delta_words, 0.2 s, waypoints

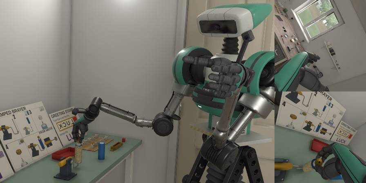R -261 511 1649, 0 100 -1, -68 1 74, 13, tips 17 36 123, 26 65 126, 5 64 125, -10 42 57, -22 41 51. L 139 49 738, -91 -15 -38, -36 -14 92, 96, tips 15 12 123, 21 -106 124, 4 -106 125, -13 -107 122, -28 -104 102. Base. Camera 658, 1 15 99, 100 -5 0

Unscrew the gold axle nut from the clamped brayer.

R right 1 away 3 ccw 21 tipleft 1 close 13t495531485i496480492m501483492r500501499l500501499 L near 1
